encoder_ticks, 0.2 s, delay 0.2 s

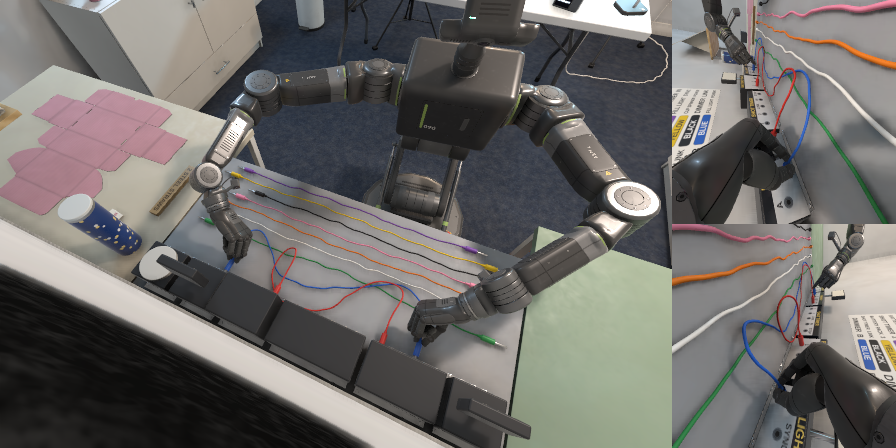R joints 108 67 -101 65 141 -51 -121, 654 -462 35, 67 -7 -74, 11 99 0, 0, tips 15 36 124, 16 56 126, 6 44 74, -10 40 66, -22 39 60. L joints 108 30 -101 75 112 -29 -77, 710 56 36, 67 -7 -74, 11 99 0, 0, tips 15 -37 125, 17 -55 127, 6 -44 74, -10 -40 66, -22 -39 60. Torso joints 135. Base. Camera 870 -75 789, -46 -18 -87, -31 95 -3
3273,2815,899,2790,3656,1471,670,0,15,36,124,16,56,126,6,44,74,-10,40,66,-22,39,60,3272,2389,898,2903,3320,1713,1175,0,15,-37,125,17,-55,127,6,-44,74,-10,-40,66,-22,-39,60,135,0,0,2048

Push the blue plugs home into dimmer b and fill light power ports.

3260,2781,908,2735,3669,1455,653,0,16,47,121,18,43,121,6,44,71,-10,40,63,-21,39,57,3262,2363,906,2848,3360,1697,1125,0,17,-53,119,20,-37,120,6,-44,71,-10,-40,63,-21,-39,58,135,0,0,2048
